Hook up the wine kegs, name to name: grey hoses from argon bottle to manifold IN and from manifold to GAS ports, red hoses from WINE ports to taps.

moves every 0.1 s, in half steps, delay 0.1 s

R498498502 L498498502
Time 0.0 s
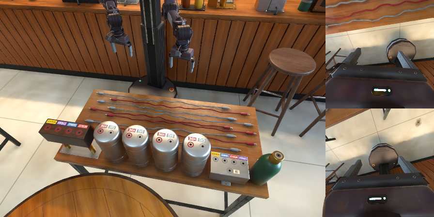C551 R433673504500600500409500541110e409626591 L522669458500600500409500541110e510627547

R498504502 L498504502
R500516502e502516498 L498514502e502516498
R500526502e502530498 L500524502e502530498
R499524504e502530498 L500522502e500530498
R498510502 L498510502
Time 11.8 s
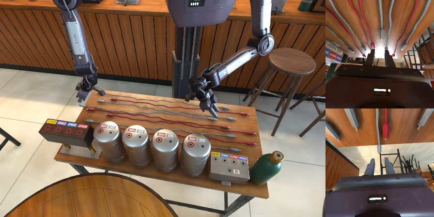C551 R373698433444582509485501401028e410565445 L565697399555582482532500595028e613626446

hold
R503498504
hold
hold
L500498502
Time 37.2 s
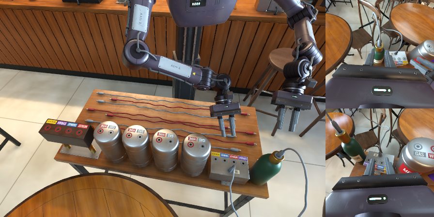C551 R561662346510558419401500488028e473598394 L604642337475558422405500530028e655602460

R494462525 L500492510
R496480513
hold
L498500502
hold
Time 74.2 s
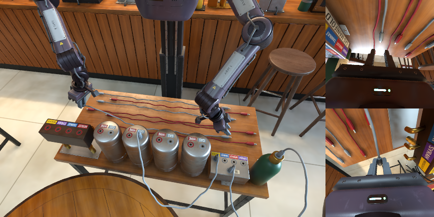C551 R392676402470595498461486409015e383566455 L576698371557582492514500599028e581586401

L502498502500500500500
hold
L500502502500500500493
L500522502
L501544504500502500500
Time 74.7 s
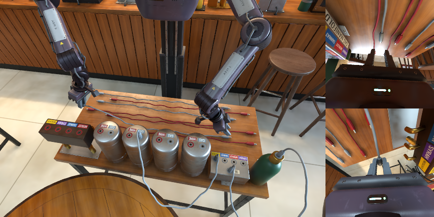C551 R392676402469595498461486409015e383566455 L576700371557582492514500599025e579588402

L503556504
L503558504
L501544504
L501524504
hold
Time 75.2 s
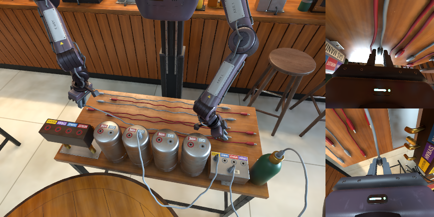C551 R392676402469595498461486409015e383566455 L576713372557582492515499599021e573596404

L502500502
hold
L502500502500502500479
hold
hold
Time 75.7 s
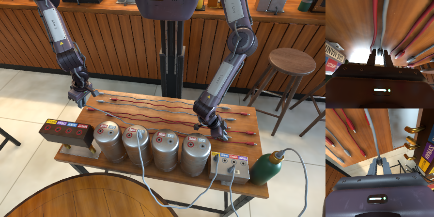C551 R392676402469595498461486409015e383566455 L576713372557582491516500599021e572596404

hold
hold
hold
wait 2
R502480502 L503482504e505486493
R502458502 L503458504500498502500e520468486
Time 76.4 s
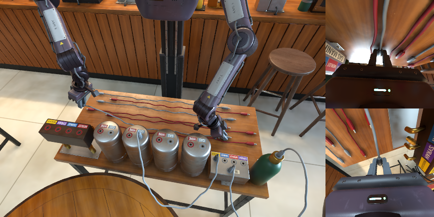C551 R392676402469595499461486409015e383566455 L576713372557582491516500599015e572596404

R504432501497502494500 L502428502497496507500e550446483
R507416503494504491500 L500406502494494513500
R507416503493506485500 L500400500491490522500
R506428499492508479500 L500408500489488528500
R508442497490510475500 L500420498487486531500
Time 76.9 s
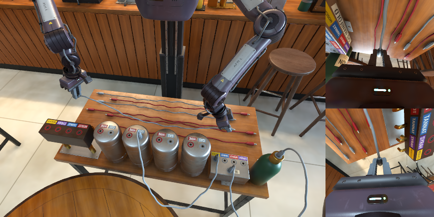C551 R393655402480598495455486412015e378558467 L575689371544589489508508599015e595577404

R507454495490510475500 L499432496487484533500
R507464493490510475500 L497438496489484532500
R507466493488510476500 L497442496489484532500
R507468495488510476500 L497442496489484532500
R509470494488512476500 L499442496487484531500
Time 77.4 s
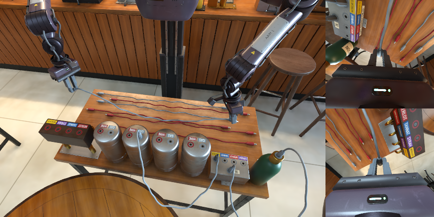C551 R395646400500599486445488417015e375557477 L575673370520597484491519598015e613568415

R509472492490514477500 L499440496487482531500
R511474490490512477500 L497440496489482532500
R510478488488512478500 L497440494489482532500
R510478486488514478500 L496440490489480532500
R512478486488514478500 L494440489489480530500
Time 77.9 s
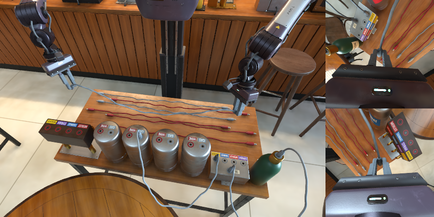C551 R398639397519595475433494426015e374557486 L574657368495596474468523592015e626561433

R511478482488516480500 L494442487489480530500
R512480478488516480500 L495446483491480530500
R512480474488516480500 L494450479491480530500
R513482469489516482500 L493452473489478528500
R515482467489516484500 L493454469489476528500
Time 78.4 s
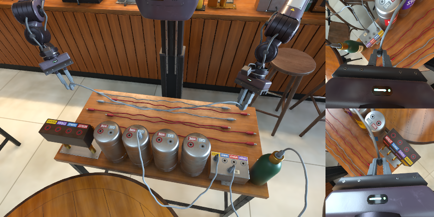C551 R401633390532586461423501437015e374557490 L572642363475589462445519581015e632558447

R516482463487518484500 L490458465489476528500
R515482457487520484500 L489462459488476526500
R516484451486520486500 L490468453488476524500
R517486444486520488500 L489474447488474524500
R520488440486520490500 L486478442488472524500
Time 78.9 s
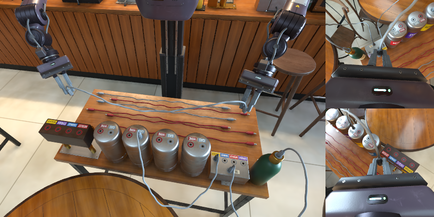C551 R405629378536576446413506451015e374558490 L569631351465576445424511564015e633557451

R522488436485520492500e500500465 L485482438488472522500
R527490435481522495500 L486484440485472519500
R534490435479524497500 L486486443485470517500
R551494441480522499500 L485488448486474513500
R569494442478520504500 L482492454488480510500e482508452
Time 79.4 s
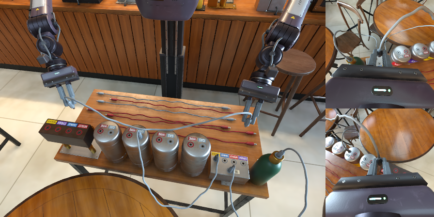C551 R415627357525563426404504471015e375560478 L565627333470561426408501538015e630559441

R588502455485514505500 L485506472493488505500
R597510472492508501500e519514430 L488522490
R583522488 L493558505
R562532498 L494590513
R539538504 L496604513
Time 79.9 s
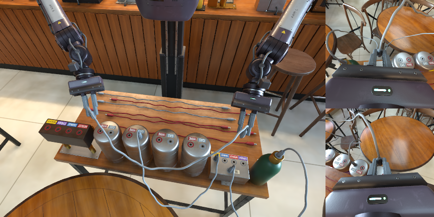C551 R437632350518557420403500478015e379565463 L562639329473558423406500533015e627563434

R523538504 L498608511e470532454
R513536506 L497606509
R509536507 L497604509
R505534507 L500600510
R505528507 L501588508
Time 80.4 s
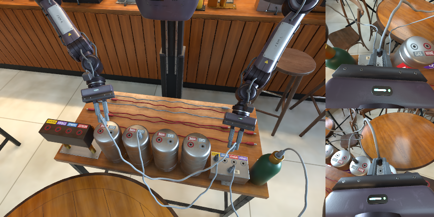C551 R441641350518557420403500478015e381569459 L561666331473558423406500533015e620571425

R503520506 L501564508
R501512504 L501538506
R499504504 L499514504e486510486
L498502502
hold
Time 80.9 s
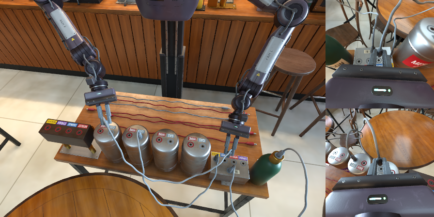C551 R441645351519557420403500477015e382571459 L562679332473557423406500533015e614580421

hold
hold
hold
hold
R498512502 L501512504
R499524504 L501526504
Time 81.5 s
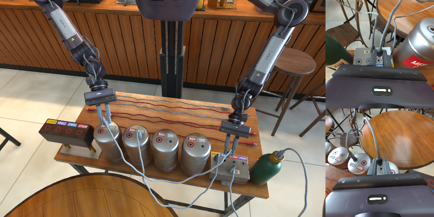C551 R441645351519557420403500477015e382571459 L562679332473558423406500533015e614580420

R501532504 L499532504
R500530502 L498530502
R498524502e510510486 L499526504
R499518504e508504487 L501516504
R501514504 L501514504
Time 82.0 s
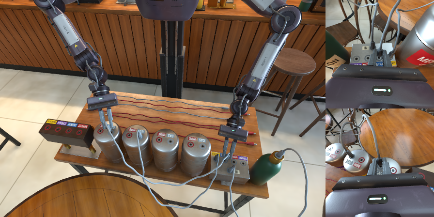C551 R441653351519557420403500477015e384574457 L561687332473558423406500533015e610585419

R501514504 L500514502
R498516502 L498514502
R498516502 L500514502
L500516502
R500514502
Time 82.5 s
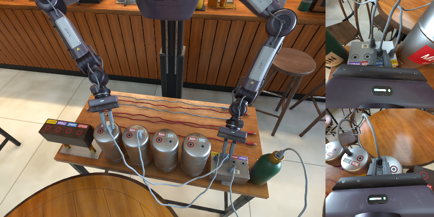C551 R441656351519556419403500478015e385576456 L562690332472556422406500533015e608588419

hold
hold
R499526508504500501500 L499524508504500497500
R500542514507500503500 L500540514
R501548516 L499548516508500497500
